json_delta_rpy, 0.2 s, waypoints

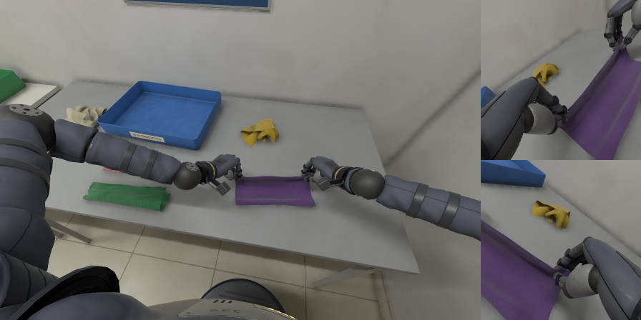R 526 -150 69, 10 25 -96, 92 34 18, 0, tips 16 46 121, 20 58 125, 4 55 124, -12 54 122, -27 56 109. L 488 83 70, 15 -32 -93, -89 36 -27, 0, tips 13 -44 124, 22 -47 125, 4 -49 126, -13 -47 121, -28 -49 109. Base. Head 10 52. Camera 124 13 641, 60 11 -79, 17 -98 0

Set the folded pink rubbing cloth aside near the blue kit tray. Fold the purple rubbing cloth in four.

{"right": {"position": {"x": -0.7, "y": -0.9, "z": 1.0}, "rotation": {"roll": 0.4, "pitch": 0.3, "yaw": 0.1}, "thumb": {"thumb_x": 1.2, "thumb_y": 7.7, "thumb_z": -3.2}, "index": {"index_x": 0.1, "index_y": -6.1, "index_z": -2.5}, "middle": {"middle_x": 0.2, "middle_y": -1.6, "middle_z": -0.7}, "ring": {"ring_x": 0.0, "ring_y": -0.1, "ring_z": 0.0}, "little": {"little_x": 0.3, "little_y": -0.3, "little_z": 0.0}}, "left": {"position": {"x": -0.7, "y": 0.7, "z": 0.1}, "rotation": {"roll": 0.2, "pitch": 0.8, "yaw": 0.4}, "thumb": {"thumb_x": 3.7, "thumb_y": -17.2, "thumb_z": -7.3}, "index": {"index_x": -2.1, "index_y": 7.7, "index_z": -3.1}, "middle": {"middle_x": 0.9, "middle_y": 6.0, "middle_z": -3.1}, "ring": {"ring_x": 0.0, "ring_y": 0.1, "ring_z": 0.0}, "little": {"little_x": 0.1, "little_y": 0.0, "little_z": 0.0}}, "head": {"pan": 0.1, "tilt": 0.0}}
